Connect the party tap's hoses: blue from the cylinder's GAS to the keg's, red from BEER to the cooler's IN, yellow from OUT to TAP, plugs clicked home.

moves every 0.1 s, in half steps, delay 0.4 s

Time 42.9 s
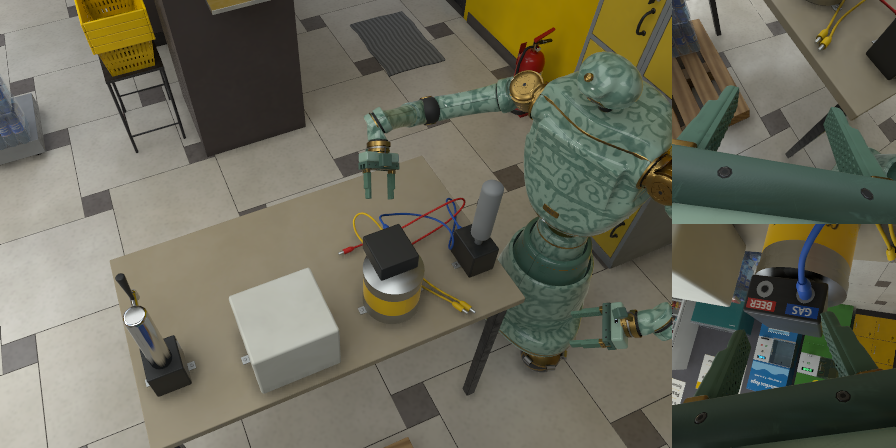C552 R526821524502559419581546535064e567821618 L647850435421557522527500596078e753833456

R500500500498466549500
R500500500498482527500
R502498501500494508500
hold
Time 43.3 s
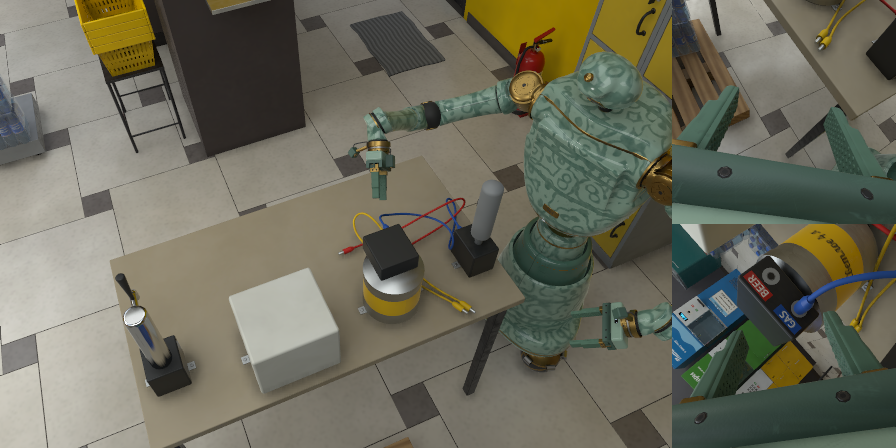C552 R526821524502559419520579558068e568824615 L647850435421557522527500596078e753833456

hold
R499500502500500500500 B500499501
B499497502
B496493503
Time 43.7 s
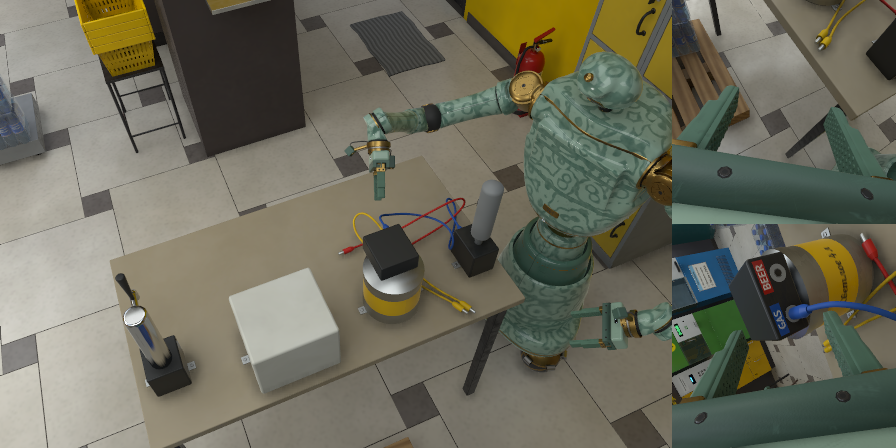C552 R526822524501559419491581558068e569825614 L647850435421557522527500596078e753833456

R501498502 B493487505
B490482508
B487477510
B485473512
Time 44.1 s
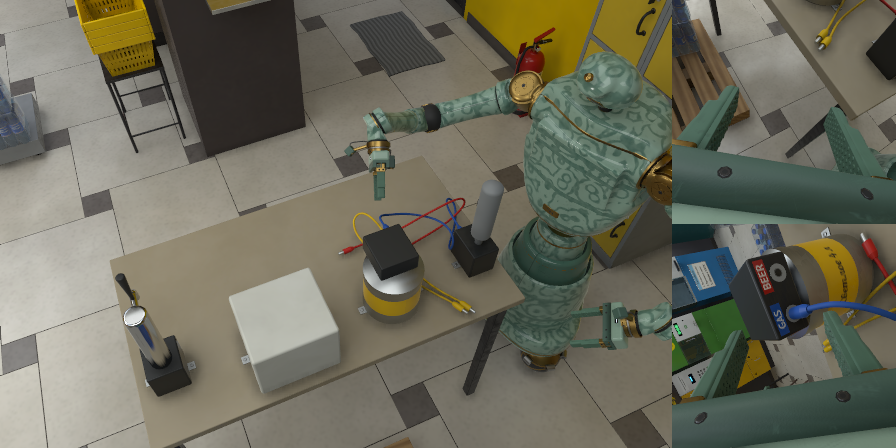C552 R525822524502559419491581558068e568825614 L647850435421557522527500596078e753833457

B483469514
B481464515
B479461517
B477458518
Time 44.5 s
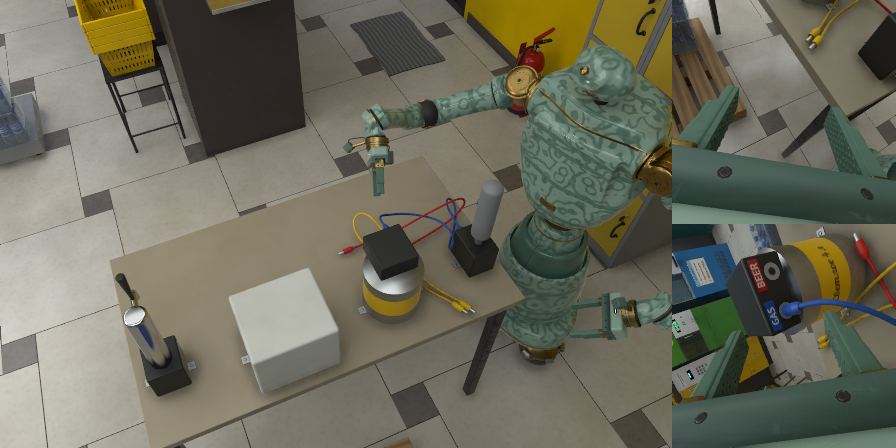C552 R525822528503559419490581558068e566825620 L648850442421557521525500597078e754833467

B476456519
B475454520
B475453520
B475453520
